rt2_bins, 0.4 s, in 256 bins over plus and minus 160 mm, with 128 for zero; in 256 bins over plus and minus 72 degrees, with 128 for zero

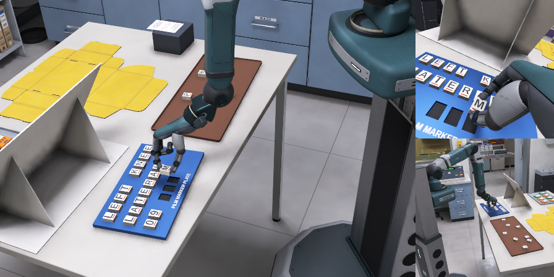R 587 -11 51, 24 36 -90, 82 -57 -1, 13, tips 15 26 124, 15 64 125, 7 45 63. Base. Camera 689 1049 937, -16 -78 -61, -97 23 -5

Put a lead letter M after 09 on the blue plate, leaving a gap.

0 139 172 122 129 127 137 255 128 128 128 128 128 128 128 128 128 128 128 128
